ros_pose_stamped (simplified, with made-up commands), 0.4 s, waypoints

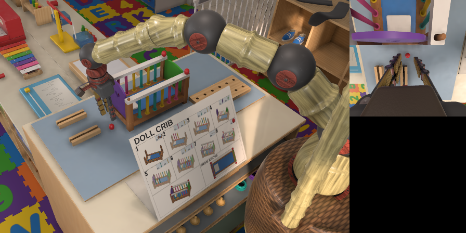R 693 378 100, 2 -13 -99, -99 -13 0, 38. Base. Camera -225 736 1037, 58 -42 -70, -55 -84 5
pose: {position: {x: 0.6931, y: 0.3782, z: 0.1001}, orientation: {x: 0.751, y: -0.657, z: 0.052, w: 0.043}}
gripper: {position: 0.0379}
base: {forward: 0.0000, left: 0.0000, turn_left: 0.000}

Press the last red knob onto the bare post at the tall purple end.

pose: {position: {x: 0.6930, y: 0.3784, z: 0.0740}, orientation: {x: 0.751, y: -0.657, z: 0.052, w: 0.043}}
base: {forward: 0.0000, left: -0.0003, turn_left: 0.000}
